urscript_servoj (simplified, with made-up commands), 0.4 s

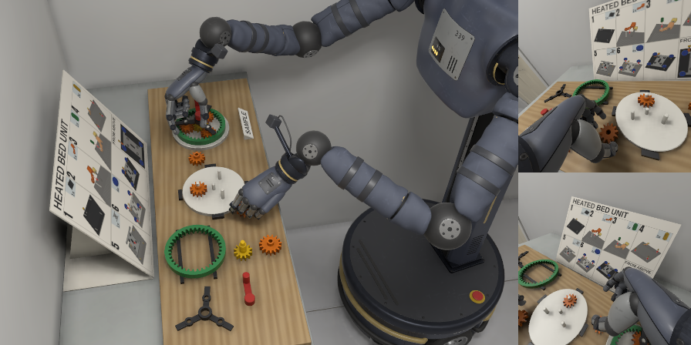R joints 52 17 -24 77 41 -75 31, 702 -125 148, 1 46 -89, 100 -1 0, 32, tips 15 14 124, 15 79 126, 6 44 74, -10 40 66, -22 39 60. L joints 42 22 -49 96 14 -76 80, 632 71 56, 20 -35 -91, -92 -39 -6, 31, tips 15 -15 124, 15 -79 125, 7 -44 74, -10 -40 66, -22 -39 59. Torso joints 680. Camera 886 908 1096, -22 -64 -73, -94 34 -1
right: servoj([0.9009, 0.2974, -0.4132, 1.3370, 0.7150, -1.3085, 0.5459])
right: rq_move(170)
right: set_thumb([0.015, 0.014, 0.124])
right: set_index([0.015, 0.079, 0.126])
right: set_middle([0.006, 0.044, 0.074])
right: set_ring([-0.010, 0.040, 0.066])
right: set_little([-0.022, 0.039, 0.060])
left: servoj([0.7411, 0.3803, -0.8506, 1.6800, 0.2381, -1.3192, 1.3920])
left: rq_move(173)
left: set_thumb([0.015, -0.015, 0.124])
left: set_index([0.015, -0.079, 0.125])
left: set_middle([0.007, -0.044, 0.074])
left: set_ring([-0.010, -0.040, 0.066])
left: set_little([-0.022, -0.039, 0.059])
set_torso([0.680])

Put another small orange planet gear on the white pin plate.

right: rq_move(171)
right: set_thumb([0.014, 0.014, 0.124])
right: set_middle([0.007, 0.044, 0.074])
right: set_ring([-0.010, 0.040, 0.065])
right: set_little([-0.021, 0.039, 0.060])
left: servoj([0.7206, 0.3833, -0.8621, 1.6587, 0.2190, -1.2794, 1.4026])
left: rq_move(208)
left: set_thumb([0.015, -0.025, 0.124])
left: set_index([0.015, -0.071, 0.125])
left: set_little([-0.021, -0.039, 0.059])
